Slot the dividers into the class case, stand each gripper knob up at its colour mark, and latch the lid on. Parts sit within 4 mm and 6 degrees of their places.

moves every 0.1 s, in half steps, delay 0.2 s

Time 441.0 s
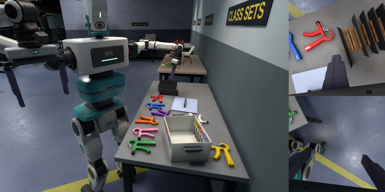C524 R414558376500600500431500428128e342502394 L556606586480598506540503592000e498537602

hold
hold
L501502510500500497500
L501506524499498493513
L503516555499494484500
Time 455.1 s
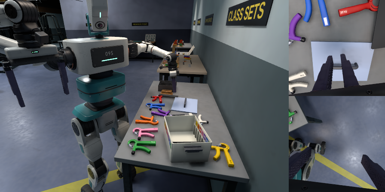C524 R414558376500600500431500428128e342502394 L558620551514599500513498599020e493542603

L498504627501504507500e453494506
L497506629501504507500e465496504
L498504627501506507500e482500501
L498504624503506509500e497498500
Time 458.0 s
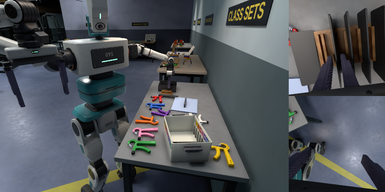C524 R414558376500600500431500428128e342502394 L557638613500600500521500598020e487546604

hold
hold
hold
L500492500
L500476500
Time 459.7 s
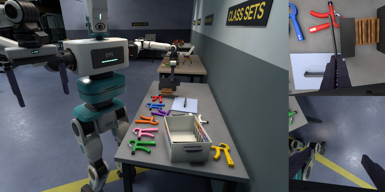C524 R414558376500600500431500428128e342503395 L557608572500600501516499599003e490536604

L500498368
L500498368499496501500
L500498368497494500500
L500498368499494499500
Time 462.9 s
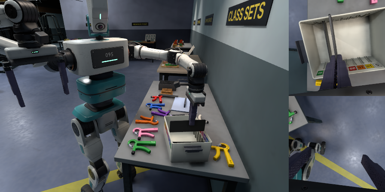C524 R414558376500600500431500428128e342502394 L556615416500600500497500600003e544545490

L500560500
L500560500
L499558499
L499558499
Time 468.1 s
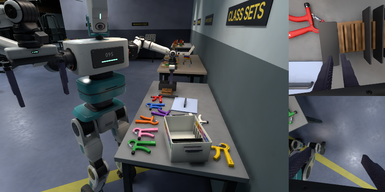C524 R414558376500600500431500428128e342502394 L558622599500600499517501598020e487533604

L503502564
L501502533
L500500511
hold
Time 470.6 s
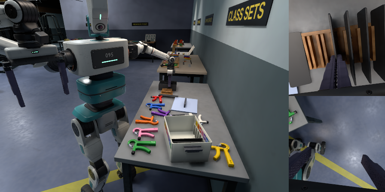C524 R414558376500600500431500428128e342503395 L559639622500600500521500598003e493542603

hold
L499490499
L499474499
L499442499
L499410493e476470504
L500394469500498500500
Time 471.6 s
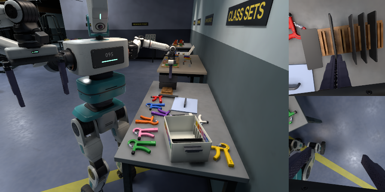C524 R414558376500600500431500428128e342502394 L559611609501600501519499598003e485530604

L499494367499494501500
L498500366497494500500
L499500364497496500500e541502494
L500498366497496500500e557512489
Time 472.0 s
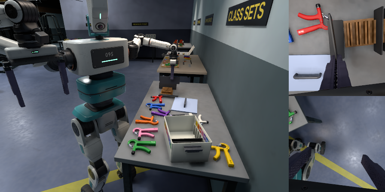C524 R414558376500600500431500428128e342502394 L559608580500600501515499599003e488528603

L499498367499496501500e567512485
L499498367499496501500e575510480
L498498368499494501500e584516471
L498498368e592522460
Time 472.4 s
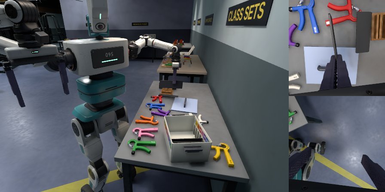C524 R414558376500600500431500428128e342502394 L558608554500600501513499599003e498529601

L499498367499496499500e598524446
L499498367499494499500e601530435
L498498368500494500500
L500496368497494500500
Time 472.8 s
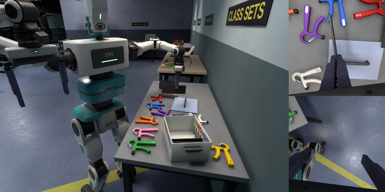C524 R414558376500600500431500428128e342502394 L558608525500600501509499600003e519534592

L499498367497496500500
L498498368499496499500
L498496368499496499500
L499496367499496499500
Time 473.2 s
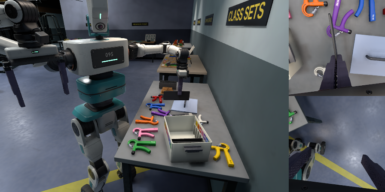C524 R414558376500600500431500428128e342502394 L557607495500600500506500600003e540541572

L499498367500494500500
L498498368e527504370
L498498368499496499500
L498496368497496497500
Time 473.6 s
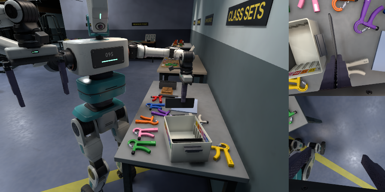C524 R414558376500600500431500428128e342502394 L557607462499600501501499600003e553546536

L498498368496496499500
L499498378497496500500
L500498397499496499500
L500498431
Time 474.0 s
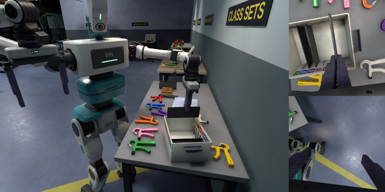C524 R414558376500600500431500428128e342502395 L556606437499600501498499600003e553546514

L501498463
hold
hold
hold
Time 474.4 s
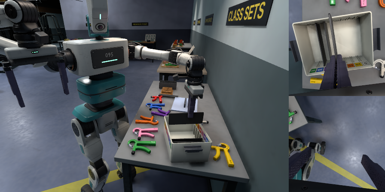C524 R414558376500600500431500428128e342503394 L556606424500600500496500600003e548545498

L500500500
hold
L500504500
L501508499
L501520499
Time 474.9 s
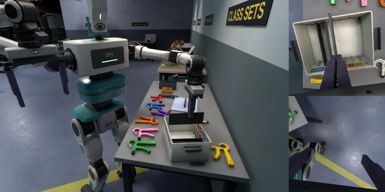C524 R414558376500600500431500428128e342503395 L556606424500600500496500600003e548545498

L500534500
L500546500
L500552500
L500554500
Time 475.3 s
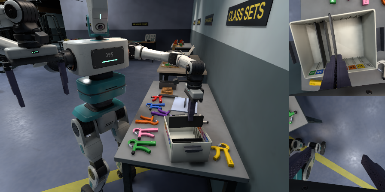C524 R414558376500600500431500428128e342503395 L556613424500600500496500600003e548549498

L501558501
L501560501
L501560501
L500560500
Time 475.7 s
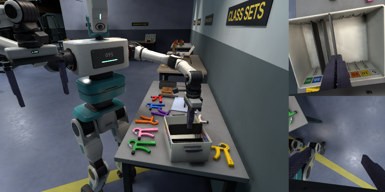C524 R414558376500600500431500428128e342503394 L556623423500600500496500600003e547552498

L500558500
L500552500
L500544500
L501530499
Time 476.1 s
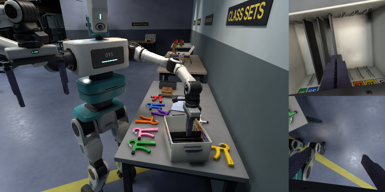C524 R414558376500600500431500428128e342503394 L556637424500600500496500600003e545559497

L501516499500500500512
hold
L499508499
hold
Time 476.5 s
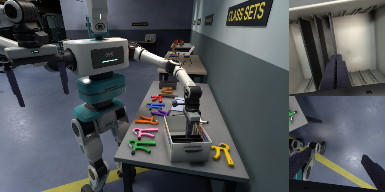C524 R414558376500600500431500428128e342503394 L556640424499600500496500600003e544561496

L500506500
hold
hold
hold
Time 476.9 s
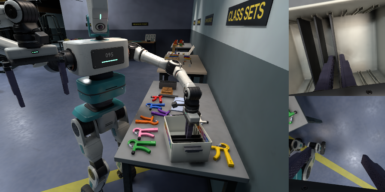C524 R414558376500600500431500428128e342503395 L556641424499600500496500600015e544561496

L501490499
L500474500
L500444500
L500416500
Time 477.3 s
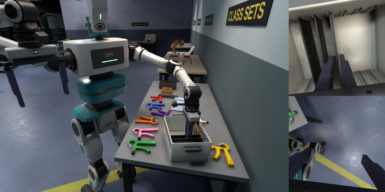C524 R414558376500600500431500428128e342503395 L556638424500600500496500600015e545560497

L501406501
L498416507500500500505
L500446528500502500500
L501476555
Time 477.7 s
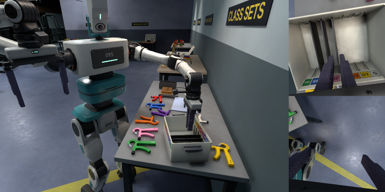C524 R414558376500600500431500428128e342503394 L556622424500600500496500600015e547553498

L504496588501502501500
L504504613501504501500
L502504626501504501500
L502504629501504501500
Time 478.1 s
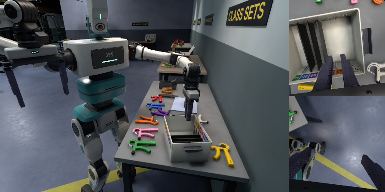C524 R414558376500600500431500428128e342503394 L557617442500600500499500600020e553551517

L501506630501504501500
L501506630501504501500
L501506630501506501500
L502504629501506501500
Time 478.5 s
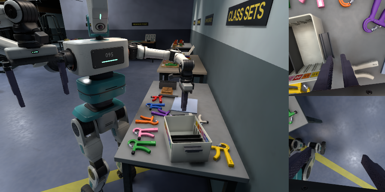C524 R414558376500600500431500428128e342503394 L557617467501600500501500600020e552550539

L502504629501504501500
L502506629501504501500
L502506629501504501500
L502504629501504501500
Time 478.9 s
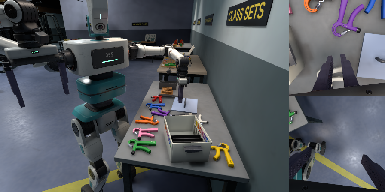C524 R414558376500600500431500428128e342503394 L558618500500600499506500600020e540543572

L502504629501504501500
L502504629500504500500
L501504630500504500500e410462557
L502504629501504501500e414470547
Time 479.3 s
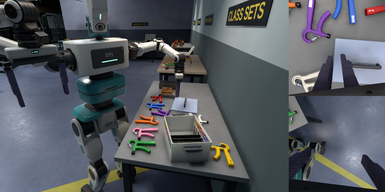C524 R414558376500600500431500428128e342503394 L559619525500600500508500600020e526535587

L502504629501504501500e425478534
L502504629503506500500
L502504629501506499500
L502504629
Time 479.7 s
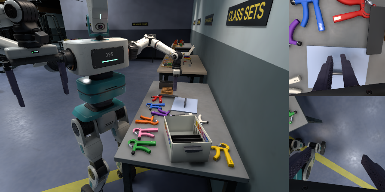C524 R414558376500600500431500428128e342502394 L559620554500600499511501599020e507528598

L502504629501504501500e453496512
L502504629501506501500e465506509
L502504629500506500500e473506507
L502504629e483512505
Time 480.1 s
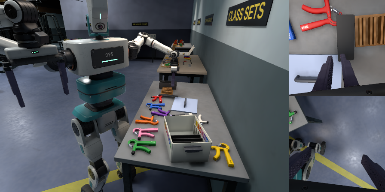C524 R414558376500600500431500428128e342502394 L560621583500600499515501599020e494525602

L504504627501504499500
L504504625503506500500
L503504615503506500500
L501504599
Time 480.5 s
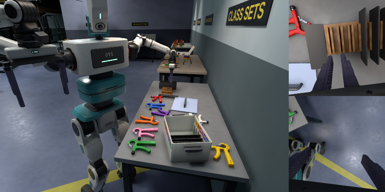C524 R414558376500600500431500428128e342502394 L560622611500600499518501598020e490528603

L500502566503502500500
L502500534
hold
L501500501
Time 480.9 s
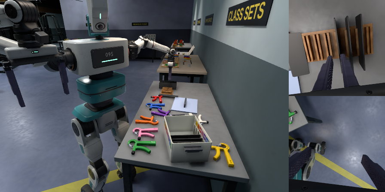C524 R414558376500600500431500428128e342502394 L561622630500600499520501598020e495532603

hold
hold
L501502501
L501508501
L503522500
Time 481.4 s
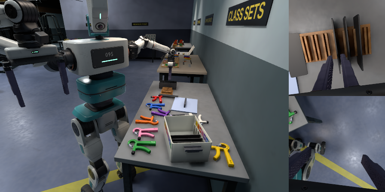C524 R414558376500600500431500428128e342502394 L561622630500600500520500598020e495532602

L501534499e506520500
L500544500500502500500e506528500
L500550500
L501548499
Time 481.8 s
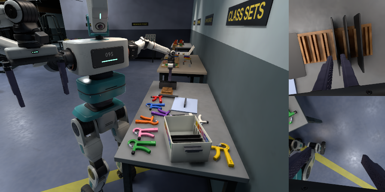C524 R414558376500600500431500428128e342502394 L561628631500600500520500598020e497536602

L501538499
L500522500
L499510501
L499504501
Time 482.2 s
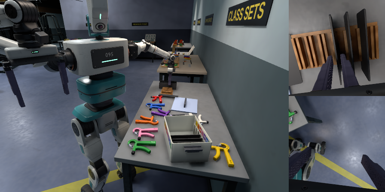C524 R414558376500600500431500428128e342502394 L561638630500600500521500598020e499540602

hold
hold
L500500500500500500480
hold
hold
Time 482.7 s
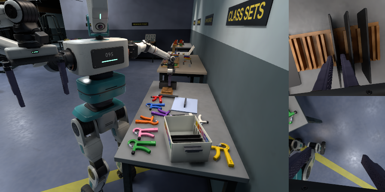C524 R414558376500600500431500428128e342502394 L561639631500600500521500598020e499540602

hold
hold
hold
L500492500
L500478500
